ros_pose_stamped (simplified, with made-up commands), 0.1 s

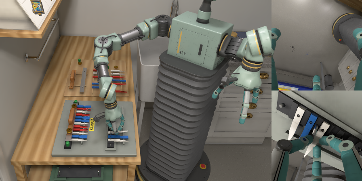R 535 -134 853, -8 19 -98, -79 -62 -6, 13, tips 0 -17 147, 11 7 146, -12 7 146. L 512 368 1259, 0 0 -100, 0 -100 0, 142, tips 0 82 147, 71 -41 147, -71 -41 147. Base. Camera 1352 494 1818, -69 -45 -57, -59 81 7
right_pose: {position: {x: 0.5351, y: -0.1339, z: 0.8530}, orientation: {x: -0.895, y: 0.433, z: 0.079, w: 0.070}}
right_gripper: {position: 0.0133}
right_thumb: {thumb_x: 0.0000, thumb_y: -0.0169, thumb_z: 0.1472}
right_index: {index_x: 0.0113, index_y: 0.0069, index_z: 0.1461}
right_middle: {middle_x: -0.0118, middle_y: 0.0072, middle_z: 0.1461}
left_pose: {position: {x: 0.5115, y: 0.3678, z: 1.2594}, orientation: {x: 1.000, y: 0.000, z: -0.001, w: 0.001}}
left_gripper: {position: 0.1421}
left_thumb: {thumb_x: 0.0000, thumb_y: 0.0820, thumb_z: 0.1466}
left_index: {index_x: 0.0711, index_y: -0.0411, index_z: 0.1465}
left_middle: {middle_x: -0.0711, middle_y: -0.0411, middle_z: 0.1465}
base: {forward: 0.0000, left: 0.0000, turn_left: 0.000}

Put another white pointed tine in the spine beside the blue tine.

right_pose: {position: {x: 0.5352, y: -0.1342, z: 0.8511}, orientation: {x: -0.895, y: 0.433, z: 0.079, w: 0.070}}
right_gripper: {position: 0.0004}
right_thumb: {thumb_x: 0.0000, thumb_y: -0.0111, thumb_z: 0.1443}
right_index: {index_x: 0.0099, index_y: 0.0026, index_z: 0.1448}
right_middle: {middle_x: -0.0104, middle_y: 0.0027, middle_z: 0.1447}
left_pose: {position: {x: 0.5113, y: 0.3674, z: 1.2596}, orientation: {x: 1.000, y: 0.000, z: -0.001, w: 0.001}}
